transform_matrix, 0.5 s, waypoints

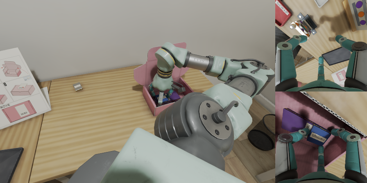R 187 -508 839, 0 0 -100, 65 76 0, 64, tips 0 -43 146, 34 19 147, -33 19 146. L 431 254 941, 0 -1 -100, 77 64 0, 86, tips 0 51 147, 43 -25 147, -44 -26 147. Base. Head -60 46. Camera 64 -71 1343, 35 -60 -72, -87 -50 0
right matrix: -0.759 0.651 -0.001 0.187 0.651 0.759 0.000 -0.508 0.001 0.000 -1.000 0.839; gripper: 0.064; thumb: 0.000 -0.043 0.146; index: 0.034 0.019 0.147; middle: -0.033 0.019 0.146
left matrix: -0.639 0.770 0.003 0.431 0.769 0.639 -0.011 0.254 -0.010 -0.004 -1.000 0.941; gripper: 0.086; thumb: 0.000 0.051 0.147; index: 0.043 -0.025 0.147; middle: -0.044 -0.026 0.147
base: 0.000 0.000 0.000
head: -1.047 0.804

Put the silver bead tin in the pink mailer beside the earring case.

right matrix: -0.760 0.650 -0.001 0.198 0.650 0.760 0.000 -0.496 0.001 -0.001 -1.000 0.878; gripper: 0.074; thumb: 0.000 -0.045 0.146; index: 0.039 0.023 0.147; middle: -0.038 0.022 0.146
left matrix: -0.633 0.775 0.004 0.432 0.774 0.633 -0.010 0.255 -0.011 -0.003 -1.000 0.940; thumb: 0.000 0.050 0.147; middle: -0.044 -0.025 0.147
